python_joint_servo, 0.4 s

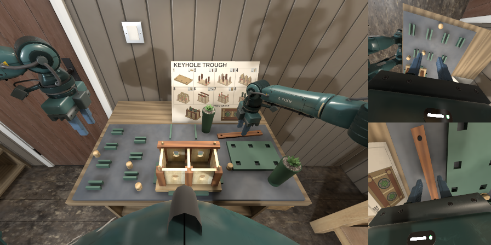R joints 79 35 -97 64 -92 74 -67, 568 -264 56, 0 0 -100, -99 -12 0, 37. L joints 112 63 -109 111 -80 87 -44, 421 296 231, 0 -1 -100, 100 1 0, 37. Torso joints 445. Base. Head 0 45. Camera 110 0 556, 71 0 -71, 0 -100 0
right.servo_j([1.379, 0.613, -1.696, 1.124, -1.614, 1.294, -1.161])
right.gripper.move(0.037)
left.servo_j([1.953, 1.107, -1.911, 1.932, -1.402, 1.511, -0.770])
left.gripper.move(0.037)
torso.move(0.445)
base.move(0.000, 0.000, 0.000)
head.move(0.002, 0.785)

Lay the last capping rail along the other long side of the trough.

right.servo_j([1.325, 0.589, -1.704, 1.076, -1.633, 1.233, -1.168])
